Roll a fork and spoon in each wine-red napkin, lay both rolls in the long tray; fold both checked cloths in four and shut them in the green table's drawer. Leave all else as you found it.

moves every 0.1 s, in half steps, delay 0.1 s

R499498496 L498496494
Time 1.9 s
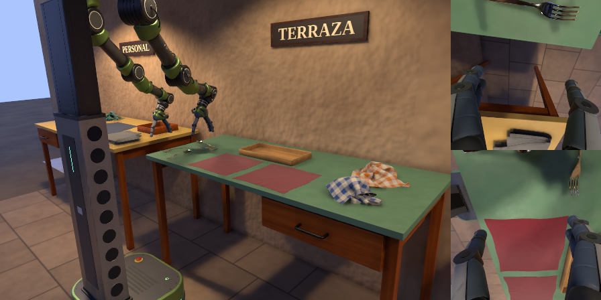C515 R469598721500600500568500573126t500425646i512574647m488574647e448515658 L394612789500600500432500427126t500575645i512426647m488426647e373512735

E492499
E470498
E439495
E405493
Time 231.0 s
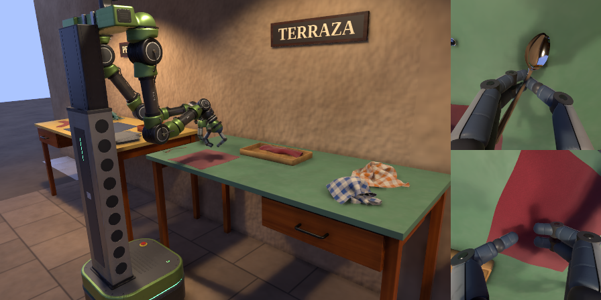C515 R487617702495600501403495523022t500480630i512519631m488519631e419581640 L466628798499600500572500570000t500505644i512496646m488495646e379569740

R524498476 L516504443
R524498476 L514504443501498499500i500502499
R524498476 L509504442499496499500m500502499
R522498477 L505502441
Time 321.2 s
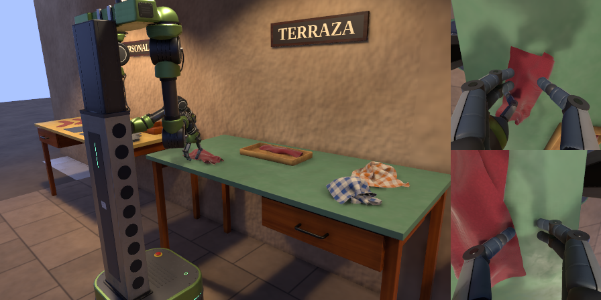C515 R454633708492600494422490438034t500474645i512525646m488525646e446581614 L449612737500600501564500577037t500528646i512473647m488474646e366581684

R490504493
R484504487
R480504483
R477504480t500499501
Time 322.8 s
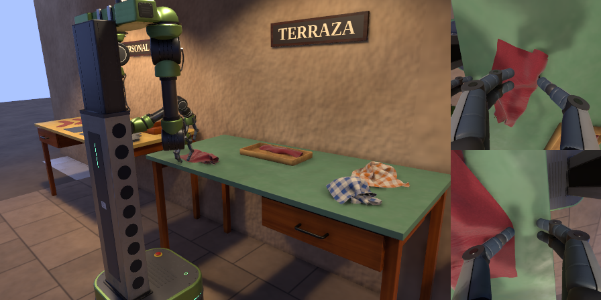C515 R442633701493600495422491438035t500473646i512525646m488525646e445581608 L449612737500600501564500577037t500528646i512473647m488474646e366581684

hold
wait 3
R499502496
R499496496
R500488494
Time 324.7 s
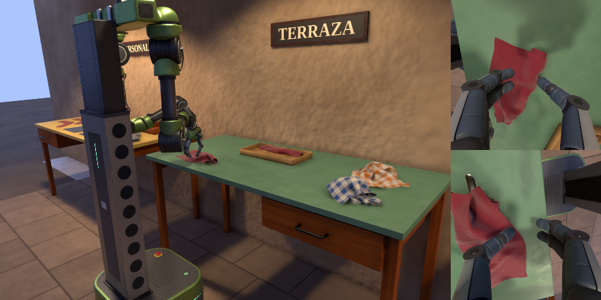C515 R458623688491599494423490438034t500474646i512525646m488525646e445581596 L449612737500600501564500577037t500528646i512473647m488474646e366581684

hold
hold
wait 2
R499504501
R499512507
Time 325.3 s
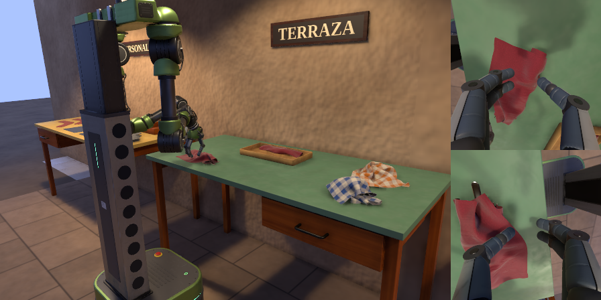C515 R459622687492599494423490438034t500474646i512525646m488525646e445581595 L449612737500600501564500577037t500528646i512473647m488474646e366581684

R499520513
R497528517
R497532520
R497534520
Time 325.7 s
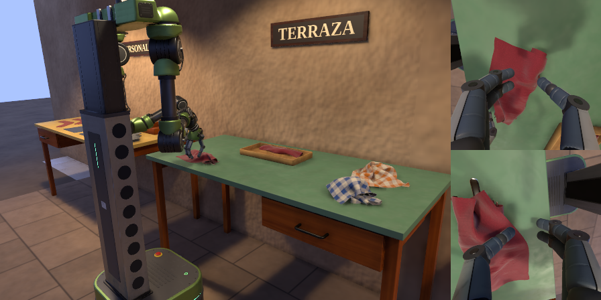C515 R459625689492599494423490438034t500474646i512525646m488525646e445581596 L449612737500600501564500577037t500528646i512473647m488474646e366581684

R497530514
R497526509
R499524504
R499522501
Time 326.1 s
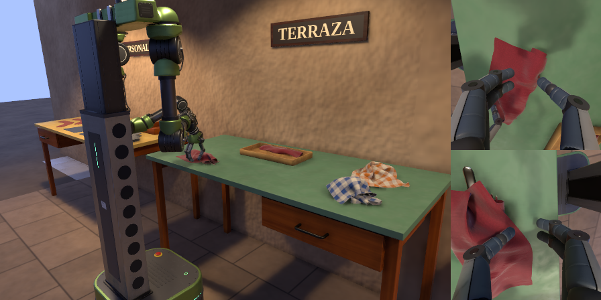C515 R459630692492599494423490438034t500474646i512525646m488525646e445581598 L449612737500600501564500577037t500528646i512473647m488474646e366581684

R499518499
R499512499
hold
R499506496t500499500
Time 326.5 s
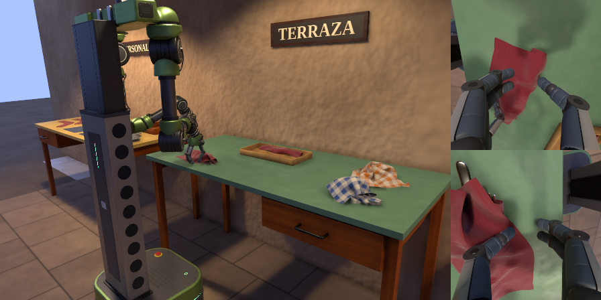C515 R459633692492599494422490438034t500474645i512525646m488525646e445581598 L449612737500600501564500577037t500528646i512473647m488474646e366581684

R496506493
R491504492
R487504487
R483504483
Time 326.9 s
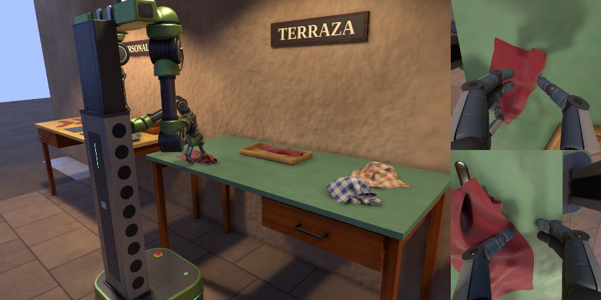C515 R459633692492600495422491438035t500473645i512525646m488525646e445581598 L449612737500600501564500577037t500528646i512473647m488474646e366581684

R479504479
R479506476
R479506476
R479506479
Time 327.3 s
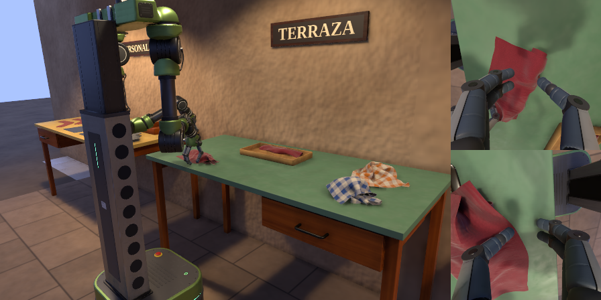C515 R456633689493600495422491437036t500472645i512525646m488525646e445581595 L449612737500600501564500577037t500528646i512473647m488474646e366581684

R479506479t500502500
R477506478t500502501
R477506478
R479506476t500503500
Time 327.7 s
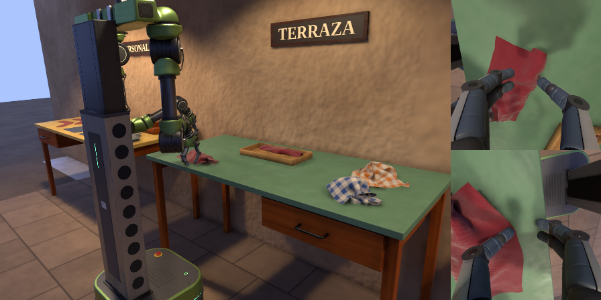C515 R453633687493600495422491437036t500472646i512525646m488525646e446580593 L449612737500600501564500577037t500528646i512473647m488474646e366581684

R479506476t500503500
R479506476t500503500
R480506480t500503500
R483506483
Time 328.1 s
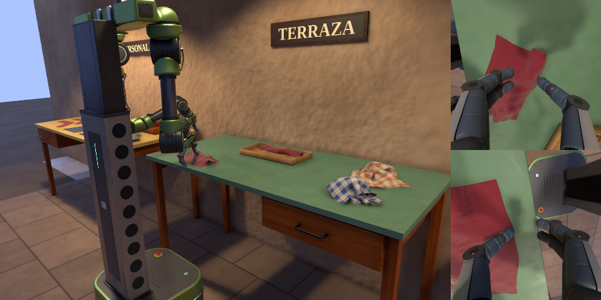C515 R450633684493600495422491438035t500473646i512525646m488525646e447580590 L449612737500600501564500577037t500528646i512473647m488474646e366581684

Rt500503500
hold
R496502493
R497498494
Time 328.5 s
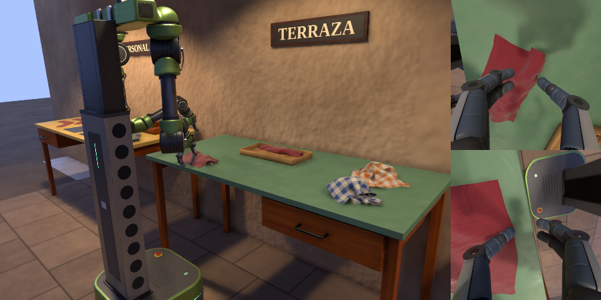C515 R449633683493600495422491438035t500474646i512525646m488525646e447580589 L450612737500600501564500577037t500528646i512473647m488474646e366581684

R499488493
R503478494
R513468493t500499500
R524466490t500498500
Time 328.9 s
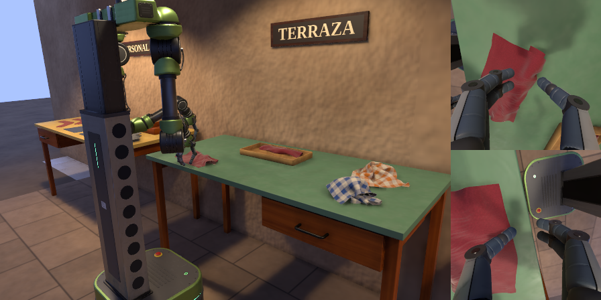C515 R449631682492599494423490438032t500476646i512525646m488525646e447580589 L449612737500600501564500577037t500528646i512473647m488474646e366581684

R539466485
R551466480
R556468477
R556470477
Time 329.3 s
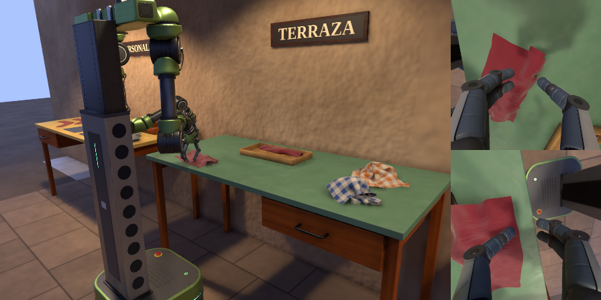C515 R455626680491599494423490438034t500474646i512525646m488525646e446579587 L449612737500600501564500577037t500528646i512473647m488474646e366581684

R548476480
R534482486
R520488491
hold
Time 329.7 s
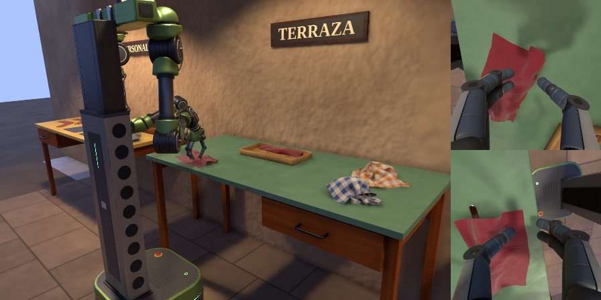C515 R463622677491599494423490438034t500474646i512525646m488525646e443579585 L450612737500600501564500577037t500528646i512473647m488474646e366581684

hold
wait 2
R499506499
R499512501
R499522504
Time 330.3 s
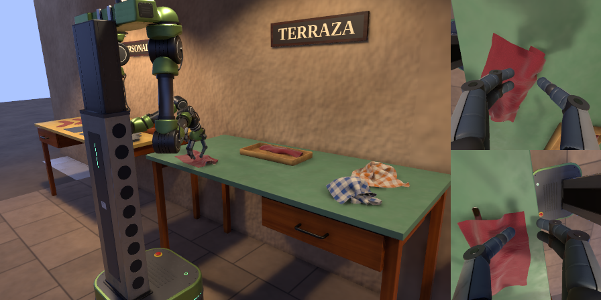C515 R463622677492599494423490438034t500474646i512525646m488525646e443579585 L450612737500600501564500577037t500528646i512473647m488474646e366581684

R497530506
R497536509
R496538507
R497534506
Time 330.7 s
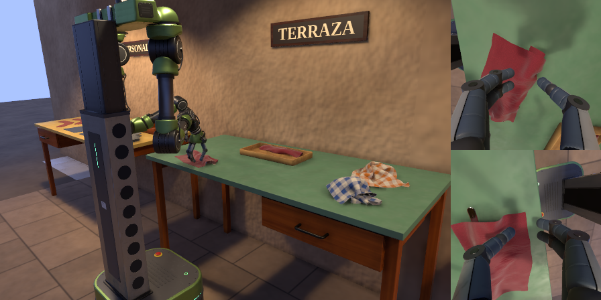C515 R463627678492599494422490438034t500474646i512525646m488525646e443579585 L450612737500600501564500577037t500528646i512473647m488474646e366581684

R497528503
R499524501
R500520500
R499516499
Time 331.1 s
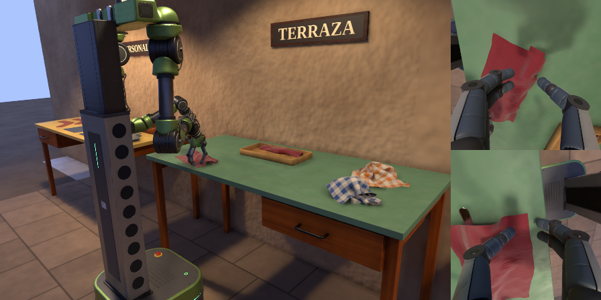C515 R463632678492599494423490438034t500474646i512525646m488525646e443579586 L450612737500600501564500577037t500528646i512473647m488474646e366581684

R499512499
R499508499
Rt500499500
R496506496
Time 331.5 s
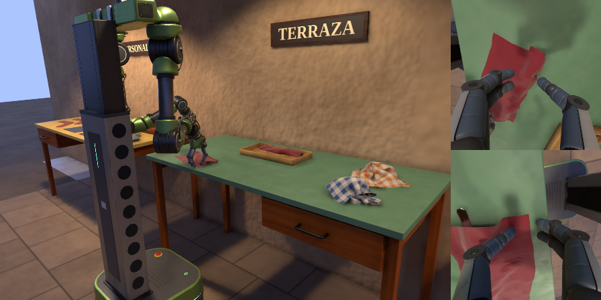C515 R463633679492600494422490438033t500475645i512525646m488525646e443579585 L449612737500600501564500577037t500528646i512473647m488474646e366581684

R491506492t500498500
R486504489t500497501
R481504485
R477504483
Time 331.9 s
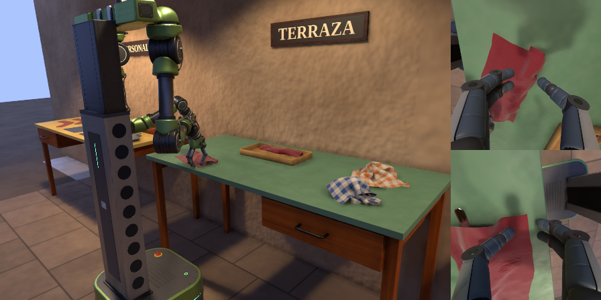C515 R462633678493600495422491438036t500472645i512525646m488525646e443579585 L450612737500600501564500577037t500528646i512473647m488474646e366581684

R476506482
R476506482
R476506482t500502500
R476506482
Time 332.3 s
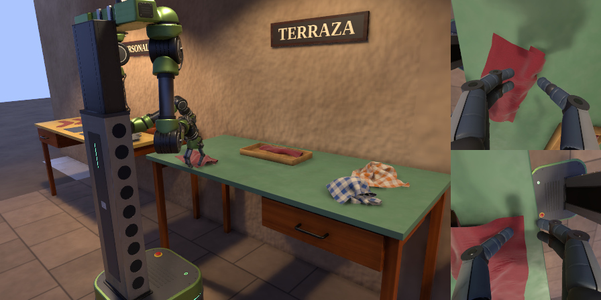C515 R459633676493600495422491438037t500471646i512525646m488525646e444578582 L449612737500600501564500577037t500528646i512473647m488474646e366581684

R474506480t500503500
R474506480t500504500
R476506482
R480506483t500504500
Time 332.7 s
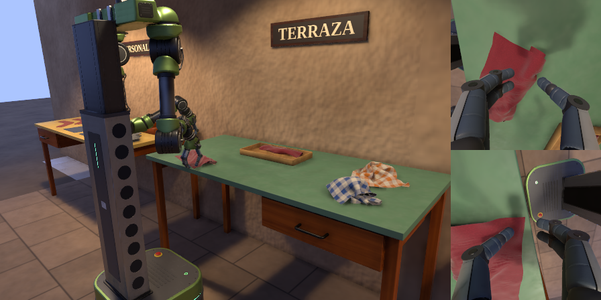C515 R456633674493600495422491438036t500472645i512525646m488525646e445578580 L449612737500600501564500577037t500528646i512473647m488474646e366581684

R483506486
hold
R493504493
R496498493
